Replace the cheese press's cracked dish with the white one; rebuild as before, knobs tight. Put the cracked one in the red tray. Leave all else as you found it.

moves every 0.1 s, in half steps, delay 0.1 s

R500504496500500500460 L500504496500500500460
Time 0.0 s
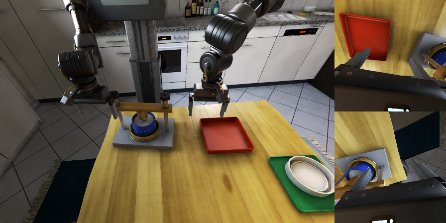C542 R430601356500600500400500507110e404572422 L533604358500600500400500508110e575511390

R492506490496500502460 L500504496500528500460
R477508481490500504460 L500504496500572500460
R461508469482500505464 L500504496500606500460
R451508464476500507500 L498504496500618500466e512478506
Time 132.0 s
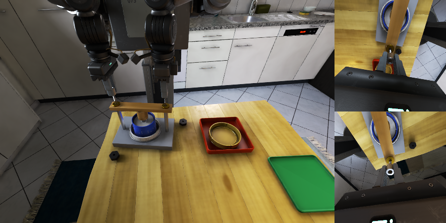C542 R444582368500600500490500400018e387491366 L494582363500600500510500600019e550491359

hold
hold
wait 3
R502506496 L500504496
R502510496 L500508496
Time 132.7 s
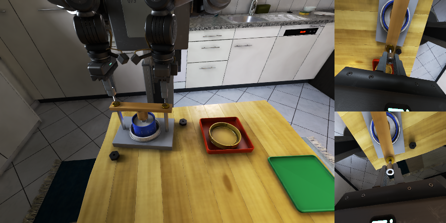C542 R444582368500600500490500400018e388491366 L494582363500600500510500600019e550491359

R500512496 L500512496
R500514496 L500516498
R500514496 L500516498
R502514498 L498516498
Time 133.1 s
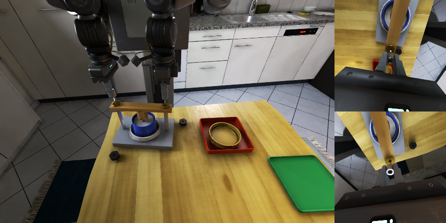C542 R444584368500600500490500400018e388493366 L494584363500600500510500600019e550493359

R502516496 L500514496
R502516496 L500514496
R502514496 L500514496
R502514496 L500516496
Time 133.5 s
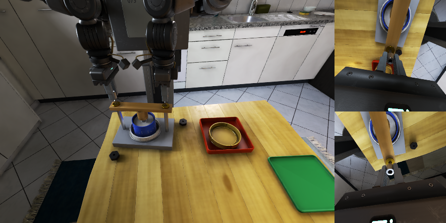C542 R444587368500600500490500400018e388495365 L494587363500600500510500600019e550495358

R502514496 L500516496
R502514496 L500514498
R502514496 L500514496
R502514496 L500514496
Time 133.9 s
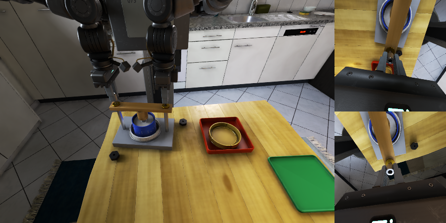C542 R444589368500600500490500400018e388497364 L494589363500600500510500600019e549497358

R502516496 L500516496
R502516496 L500516496
R502516496 L500516496
R502514496 L500514496
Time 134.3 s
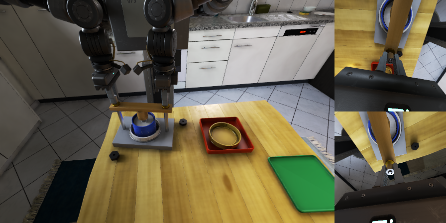C542 R444591368500600500490500400018e388499364 L494591363500600500510500600019e549499357

R502514496 L500514498
R502514496 L500514498
R502512496 L500512496
L500508496
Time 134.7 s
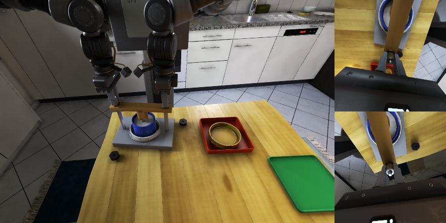C542 R444593368500600500490500400018e389501363 L494594363500600500510500600019e549500357

hold
hold
R502504496500500500518 L500504496500500500518
hold
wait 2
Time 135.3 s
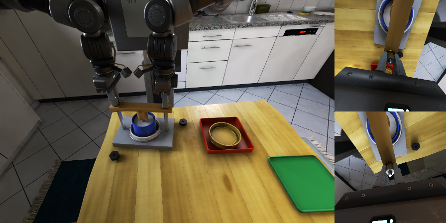C542 R444594368500600500490500400027e389501363 L494594363500600500510500600026e549500357

hold
hold
R500494498 L498496498e498476506
R502478498 L498482498
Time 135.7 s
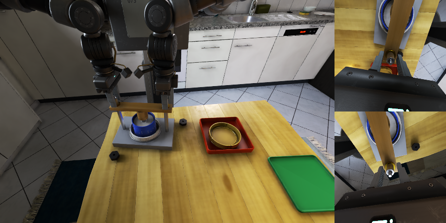C542 R444593368500600500490500400036e389500363 L494594363500600500510500600037e549500357

R502460494500496500500 L500468498
R502448490500490500500e498440520 L502456498
R502450476500482500500 L512458500
R505462458500476500500 L524464500
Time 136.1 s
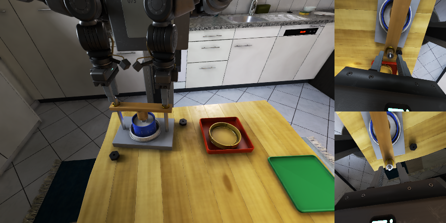C542 R444584367500600500496500400036e388493366 L495585364500600500510500600037e551494359

R507486438502472500500 L538480505
R507510420502468500500 L550498509
R503532414500464500520 L558520515
R499550416500462500500 L562542521
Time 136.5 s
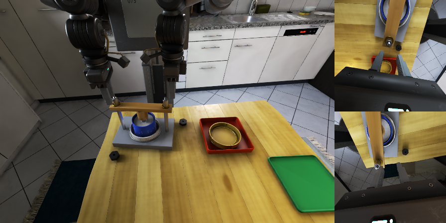C542 R445584353500600501518501402036e390494365 L504584366500600500510500600037e560492361

R497564426498460500500e516524488 L558562525500500500520e542528501
R493574436498460500500 L548578527e528540494
R491582446498460500500 L536588528
R489588454500462500500 L524594526
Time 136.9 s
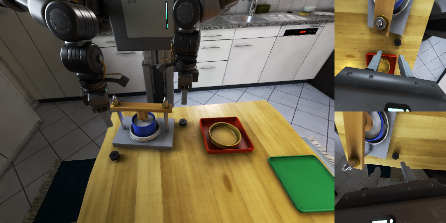C542 R444596341500600500543500410056e394502362 L514597372500600499510501600057e567502359

R486594464500462500500 L514596524
R486596474500462500500 L506598522
R486598482498460500500 L500598524
R488596488498460500500e502542496 L492594522e472576490
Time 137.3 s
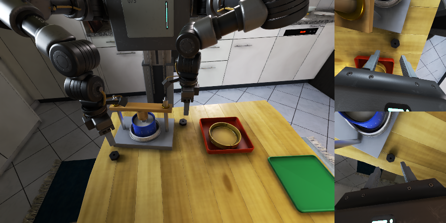C542 R441612336500600501563500422056e396511359 L516614376500600500510500600057e567515357

R490588492498464500500e504536496 L490584516e468564492
R496574494500472500500 L490568510
R498558496500480500500 L494550506
R500538496500488500500 L496532502
